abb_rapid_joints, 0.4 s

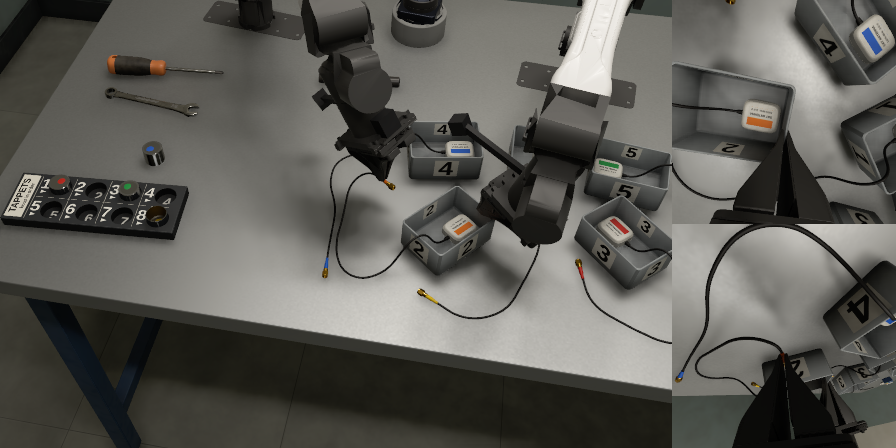R joints 40 36 76 41 72 -17, 415 47 51, 13 51 -85, -88 45 13, 3. L joints 3 37 76 74 77 59, 429 204 49, -14 -22 -97, -84 54 0, 2. Camera 1133 224 851, -59 -20 -78, -32 95 -1
T_ROB_R: MoveAbsJ [39.6,35.6,76.2,41.2,71.9,-16.9], vmax, fine, tool0;
T_ROB_R: g_MoveTo 3.2;
T_ROB_L: MoveAbsJ [3.2,36.8,76.4,74.5,76.8,59.4], vmax, fine, tool0;
T_ROB_L: g_MoveTo 2.2;

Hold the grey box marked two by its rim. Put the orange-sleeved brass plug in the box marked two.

T_ROB_R: MoveAbsJ [40.2,35.5,72.4,46.2,80.2,14.1], vmax, fine, tool0;
T_ROB_R: g_MoveTo 0.0;
T_ROB_L: MoveAbsJ [4.6,37.6,75.1,75.8,77.4,55.2], vmax, fine, tool0;
T_ROB_L: g_MoveTo 0.0;
